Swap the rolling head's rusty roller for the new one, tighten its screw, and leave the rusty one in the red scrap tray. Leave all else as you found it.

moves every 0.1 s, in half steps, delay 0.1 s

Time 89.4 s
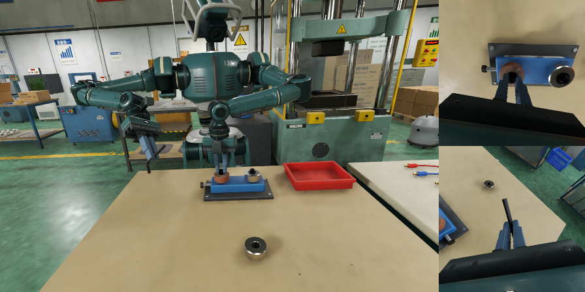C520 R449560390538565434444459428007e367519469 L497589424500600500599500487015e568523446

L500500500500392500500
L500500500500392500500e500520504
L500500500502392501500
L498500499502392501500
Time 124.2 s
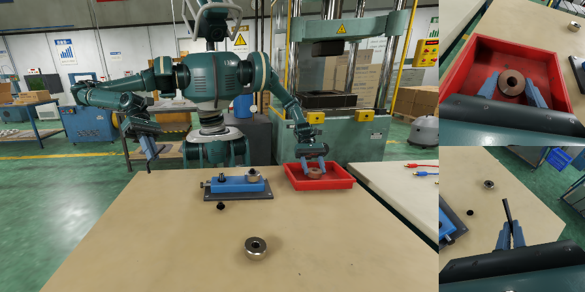C520 R449560390538565434444460428007e367519469 L589605439496559419400500504055e599556556

L499504502e488510503
L499504502e488510501
L500498500500500500500e500498500
hold
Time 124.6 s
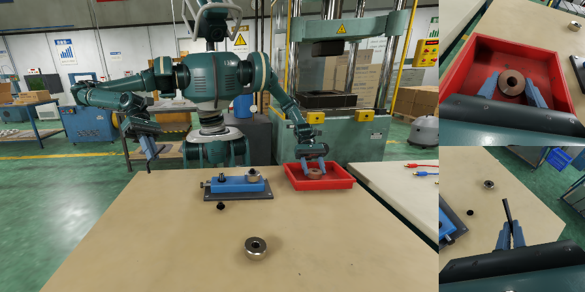C520 R449560390538565434444459428007e367519469 L589605439497558419400501505055e597558557

hold
hold
hold
hold
L500500500500500500513
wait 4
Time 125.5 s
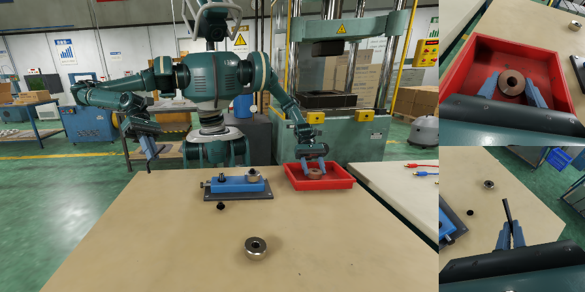C520 R449560390538565434444459428007e367519469 L589606439497559419400500504055e597558556

hold
hold
hold
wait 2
L499486502500500500508
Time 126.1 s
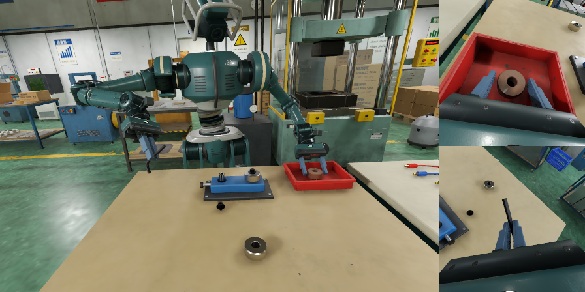C520 R449560390538565434444459428007e367519469 L589605439497559419400500504068e597558556

L499468502
L498450499
L493442492
L475446468500504500500e517508468
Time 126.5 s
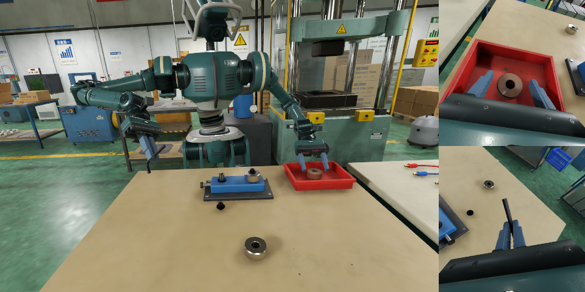C520 R449560390538565434444459428007e367519469 L589599439497559419400500504076e598556557

L455458445500506500500e513530440
L439478427500506500500e497552417
L430492418500506500500
L428498415500508500500
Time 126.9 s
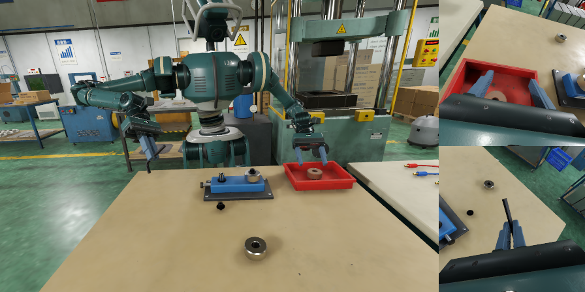C520 R449560390538565434444459428007e367519469 L581591428494559419400500507076e600562546

L428500415500508500500
L428500415500508500500
L428500415500508500500
L428500415500508500500
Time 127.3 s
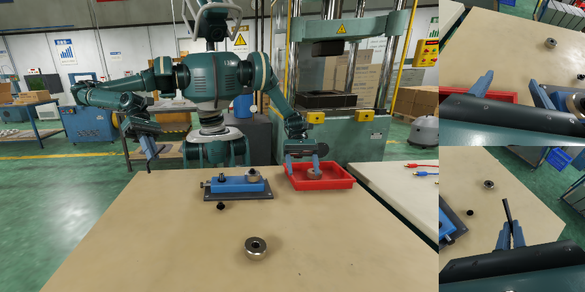C520 R449560390538565434444459428007e367519469 L565590410490559420401500513076e592574524

L426502414500508500500
L426502414500508500500
L428502415500508500500
L428502415499508502500
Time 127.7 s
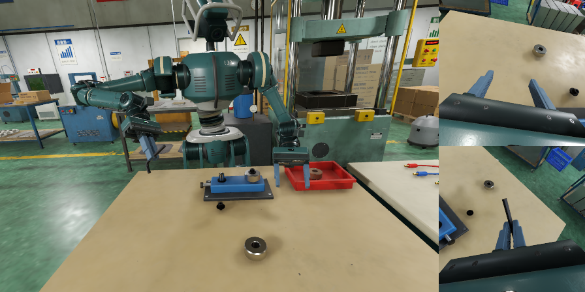C520 R449560390538565434444459428007e367519469 L550591391486559420402501518076e582578503

L428502415499508502500
L426502414500506500500
L426500414500506500500
L428502415500508500500
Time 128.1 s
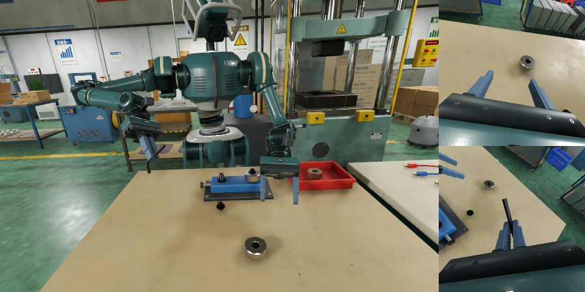C520 R449560390538565434444459428007e367519469 L534591373481559421403500524076e570576485

L429504416500508500500
L431514421499506502500
L440526430499506502500
L464532459
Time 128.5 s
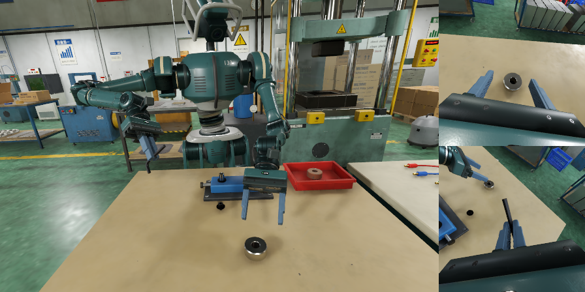C520 R449560390538565434444459428007e367519469 L519591355477559422404500529076e557567468

L489530486
L499522502
hold
hold
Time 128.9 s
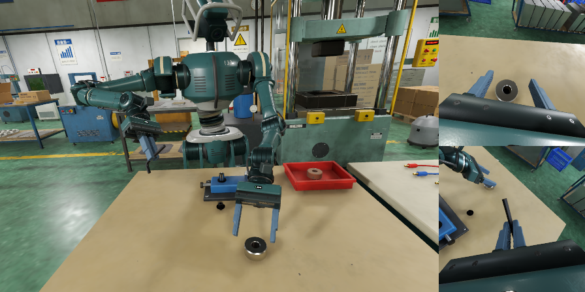C520 R449560390538565434444459428007e367519469 L515597349476559423405500530076e552562463

hold
L504510502
L507520503
L509528504
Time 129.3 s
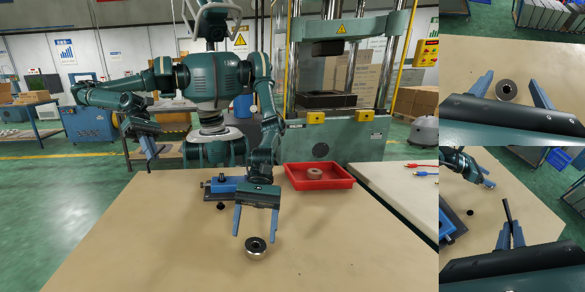C520 R449560390538565434444459428007e367519469 L514597350475559423405500530076e552563463

L507528503
L505528503
L504524502
L500516500
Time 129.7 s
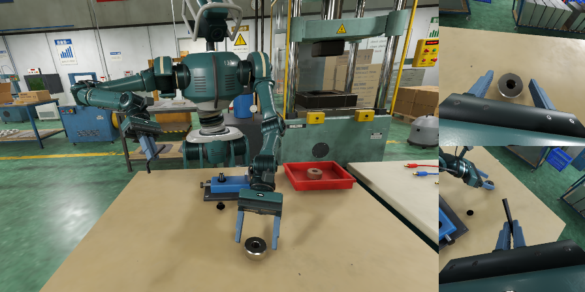C520 R449560390538565434444459428007e367519469 L516604350476559423405500530076e552564464

L498510499
L498504499
L500502500
hold
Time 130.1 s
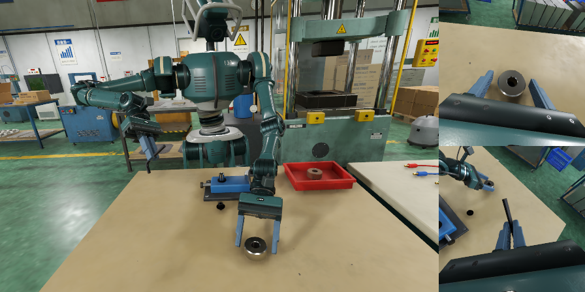C520 R449560390538565434444459428007e367519469 L516606350475559423405500530076e551563464

hold
L500500500500500500460
L500500500500500500460
L500500500500500500460
L500500500500500500460
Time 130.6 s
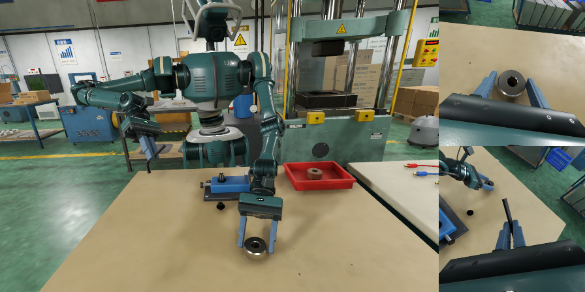C520 R449560390538565434444459428007e367519469 L516606350475559423405500530058e551563464

L502500501500500500460
L502500501500500500490
L500500500500500500490
L500500500500500500490
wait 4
L500486500
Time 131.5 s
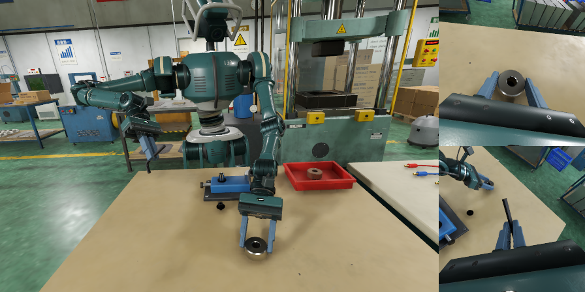C520 R449560390538565434444459428007e367519469 L516606351475559423405500530055e551563464

L500470500
L498446504500498500500
L498432510502494501500
L495432524504488500500e545488495
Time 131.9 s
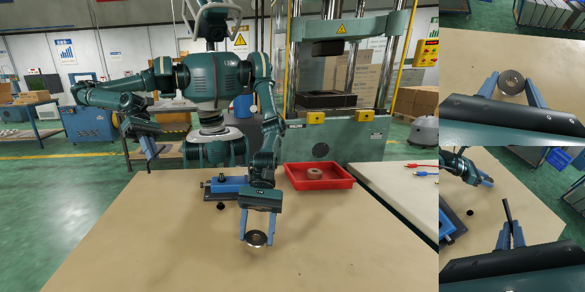C520 R449560390538565434444460428007e367519469 L516599351476560423404500529055e552564465

L492440536507484499500e572470483
L492446545510482498500e570460478
L488442558512478499500e555458477
L483438574512476499500e543460480
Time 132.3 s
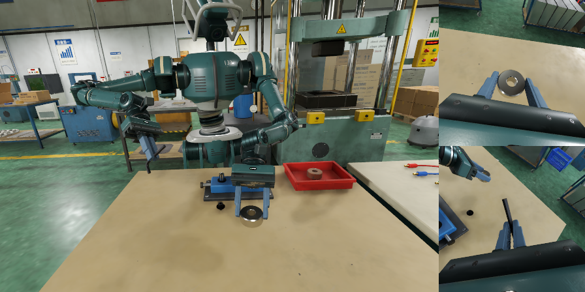C520 R449560390538565434444459428007e367519469 L515586359487564424401500517055e564559462

L478450589509480500500e536470489
L475466599e537478496
L472484602498500499500e545476499
L469496603494506499500e549462495
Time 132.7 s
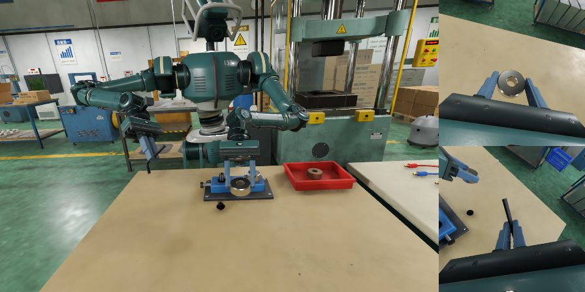C520 R449560390539565434444460428007e367519469 L510577378495567426400499506055e572553460

L468502604493510501500e546442487
L468504604495510502500e535418472
L469504603495510502500e513396458
L471506603494510499500e486378447
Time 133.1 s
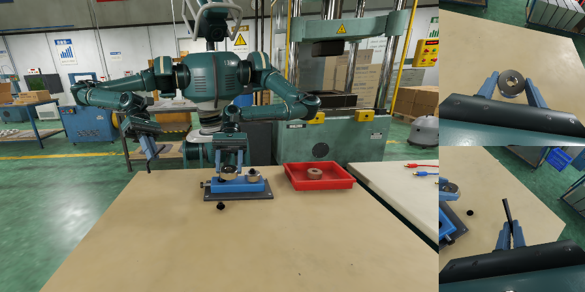C520 R449560390538565434444459428007e367519469 L502577400490563423401499513055e581542457

L471508603494510499500e451372444
L475512594494508499500e422382450
L488516558e431416467
L499516521e459456485
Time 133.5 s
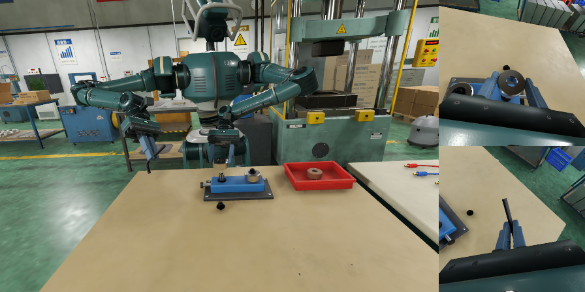C520 R449560390538565434444459428007e367519469 L496579420483559421402500520055e573517446

L502510501500500500500e480482495
hold
hold
hold
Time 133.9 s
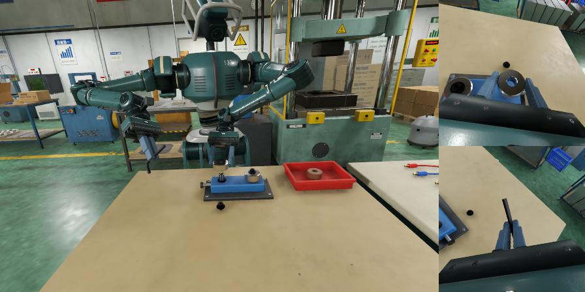C520 R449560390538565434444459428007e367519469 L496581421484559421402500520055e567511444

L501502503e492494498
L501508503e484488497
L501514503e480484495
L504516502e471480495
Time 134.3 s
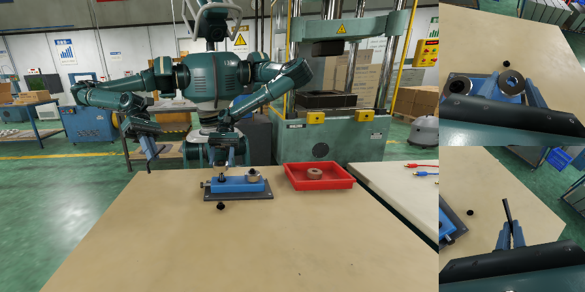C520 R449560390538565434444460428007e367519469 L496583421484559421402500520055e566510444

L503514504e473482496
L501508503e481488498
hold
hold
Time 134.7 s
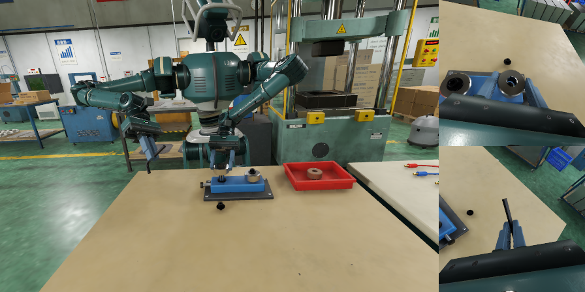C520 R449560390538565434444460428007e367519469 L497586422483559421402500520055e561507443

hold
L500500500
L500502500
L500504500e489496499
L500506500e487494498
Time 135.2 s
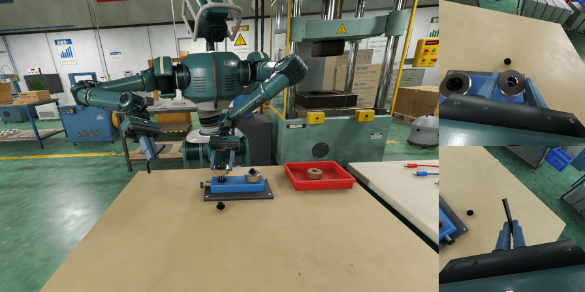C520 R449560390538565434444459428007e367519469 L497586422483559421402500520055e561507443

L500506500e485496499
L502508501e485496499
L502508501e485494499
L501508503e485496499
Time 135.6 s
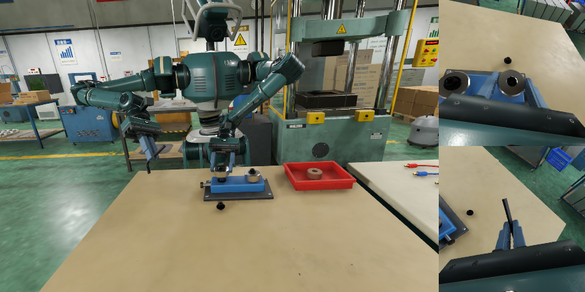C520 R449560390538565434444460428007e367519469 L497588421483559421402500520055e558506443

L501508503e480494500
L501510503e476494500
L502510501e478494500
L502510501e482496500
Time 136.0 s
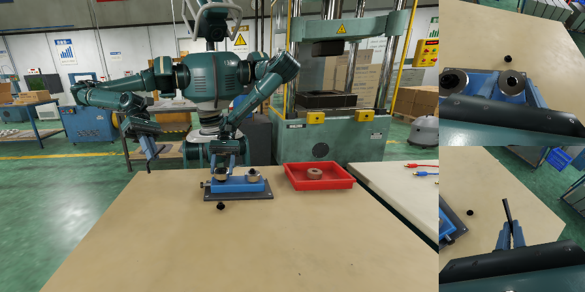C520 R449560390538565434444459428007e367519469 L496590421483559421402500520055e554505442

L502510501e482498500
L502510501e482498500
L501508503e482496500
L501508503e479498501
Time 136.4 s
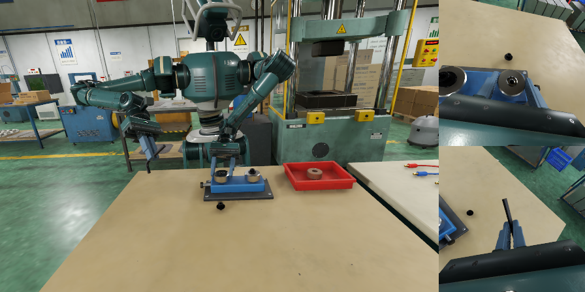C520 R449560390538565434444460428007e367519469 L496593421483559421402499521055e550504442

L502510501e484502501
L500498500500500500500
L502498501
hold
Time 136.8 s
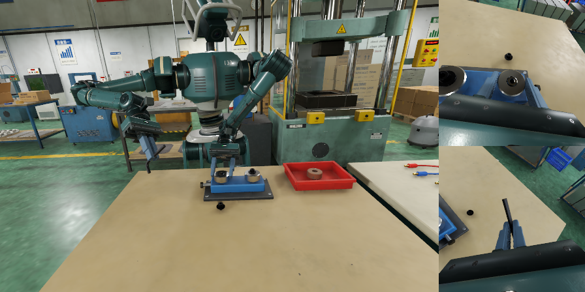C520 R449560390538565434444460428007e367519469 L496593421483558420402500521055e548503442

hold
hold
hold
L502500501501500498510
hold
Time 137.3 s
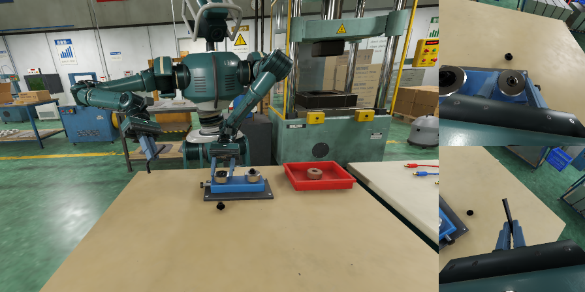C520 R449560390538565434444460428007e367519469 L496593421483558420402500521055e548503442

hold
hold
hold
hold
L499488502
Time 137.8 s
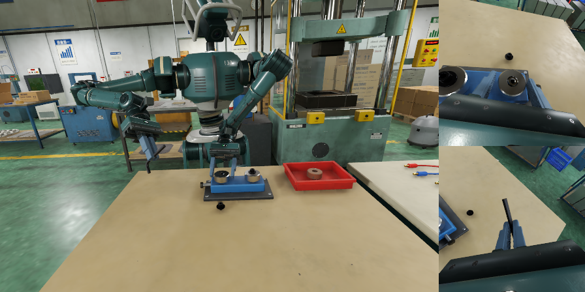C520 R449560390538565434444459428007e367519469 L497593422483559421402500521065e548503442

L500474500502498501500
L500462491508494502500
L501462483515490501500
L500474478523486502500
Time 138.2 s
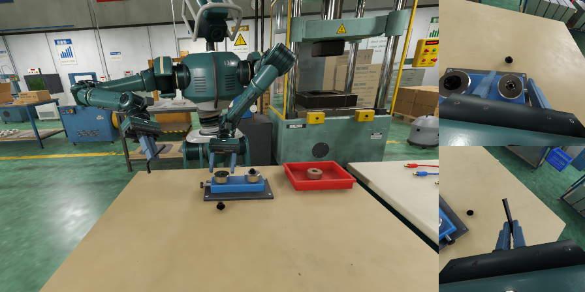C520 R449560390538565434444459428007e367519469 L497587420485562423402499518065e550498443

L499490473528484502500
L501500470530482503500e513476506
L501506470531482504500e506482505
L500506471531482504500e507488503
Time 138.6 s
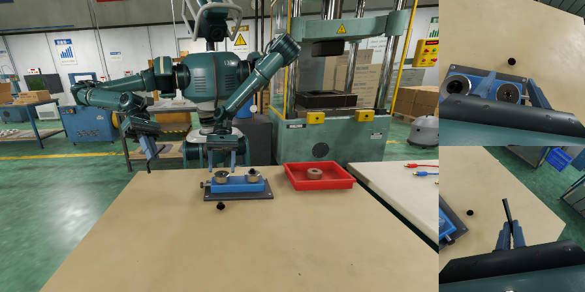C520 R449560390538565434444459428007e367519469 L497585415493576435400495505065e554491444

L499508473530480503500e502494501
L499508473530480503500e498500499
L498508472531482504500e496506498
L499506471531482504500
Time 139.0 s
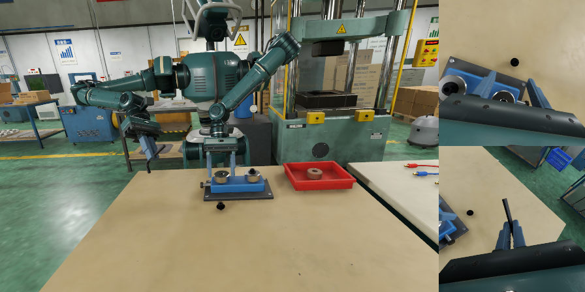C520 R449560390538565434444459428007e367519469 L497587409499589454401493489065e554490445

L498506472529482505500
L499506473530480503500
L499506473531480504500
L497508474531482504500
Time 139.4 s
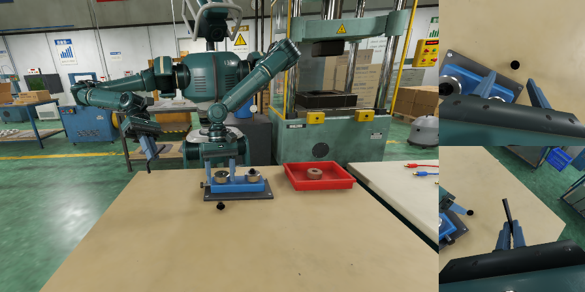C520 R449560390538565434444459428007e367519469 L497588402501597475404494474065e554495444

L497512474530482503500
L496522476527484504500
L497532479522486504500
L499534488513492502500
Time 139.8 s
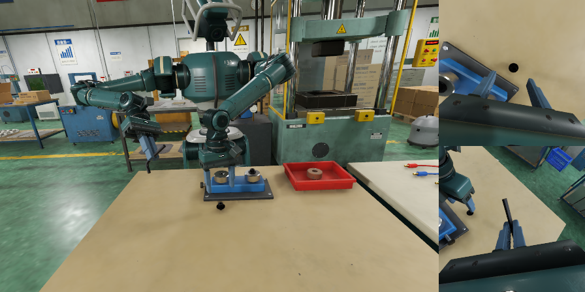C520 R449560390538565434444459428007e367519469 L496592397500600496408499461065e550505442

L500528496
L500516500
hold
L500500500500500500500
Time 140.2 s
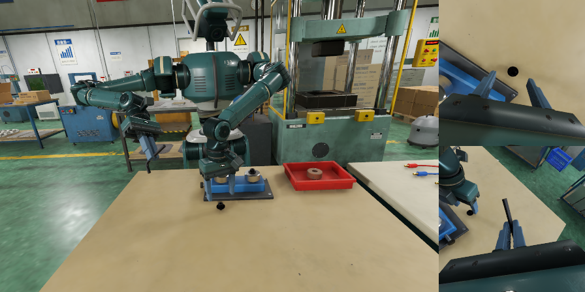C520 R449560390538565434444459428007e367519469 L496597396500600500409500459065e547512442

hold
hold
L498508499500500500465
L498516499
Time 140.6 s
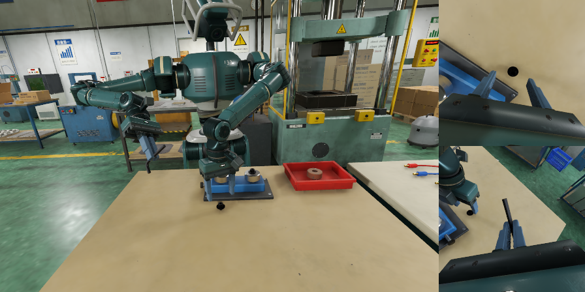C520 R449560390538565434444459428007e367519469 L496597396500600500409500459065e547512442

L498524499
L499528497
L498528499
L498522499
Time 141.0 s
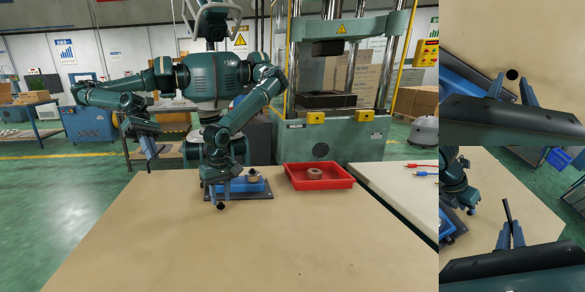C520 R449560390538565434444459428007e367519469 L496602396500600500409500459031e546515443

L500516500
L501510498
L500506500
hold
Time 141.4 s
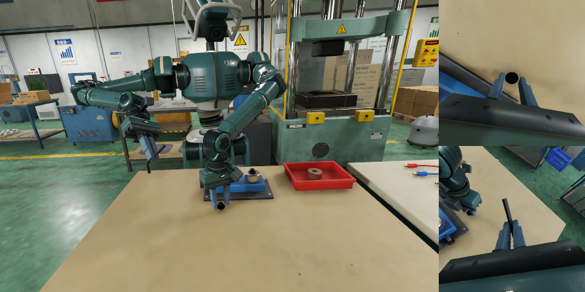C520 R449560390538565434444459428007e367519469 L496605396500600500409500459030e544518443

hold
hold
L500500500500500500469
hold
hold
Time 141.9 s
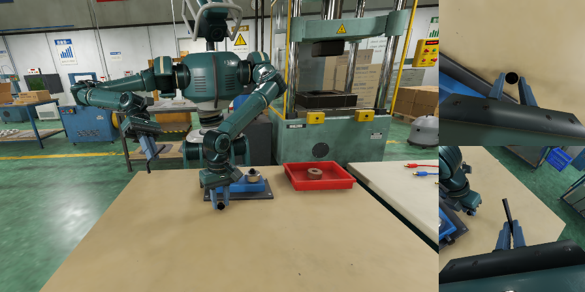C520 R449560390538565434444459428007e367519469 L495606396500600500409500459024e544518443

hold
hold
hold
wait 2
L500478500
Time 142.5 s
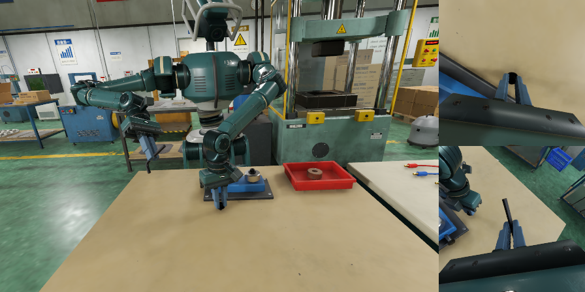C520 R449560390538565434444459428007e367519469 L495606396500600500409500459015e544518443

L500452500
L501424498
L500410504500496500500
L501414516500486500500
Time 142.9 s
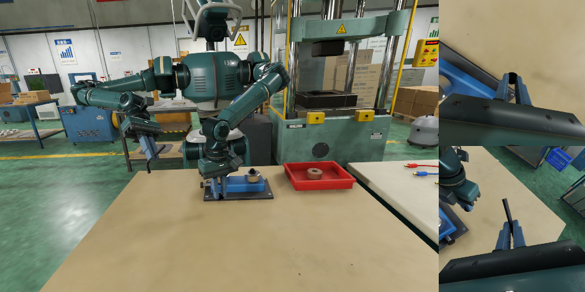C520 R449560390538565434444459428007e367519469 L495594396500600500409500459015e547512442

L503432530501476498500
L503460539503468499500
L504482542502464501500
L504496542500462500500e515470505
